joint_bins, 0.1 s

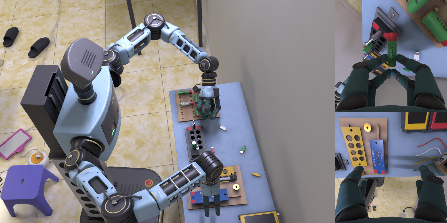R joints 117 49 -113 94 -73 86 -60, 502 -247 155, 0 0 -100, 19 -98 0, 112, tips 19 -66 131, 19 66 131, -19 66 131, -19 -66 131. L joints 94 62 -104 102 -52 53 74, 484 143 94, 5 -69 -73, 65 57 -50, 12, tips 19 16 130, 19 -13 129, -19 -5 130, -19 5 130. Torso joints 619. Base. Camera 531 -813 1411, -14 59 -80, 99 11 -9

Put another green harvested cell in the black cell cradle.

128 128 128 128 128 128 128 255 128 128 128 128 128 128 128 128 128 128 128 128 117 125 137 123 143 131 100 0 128 128 128 128 128 128 128 128 128 128 128 128 128 128 128 128
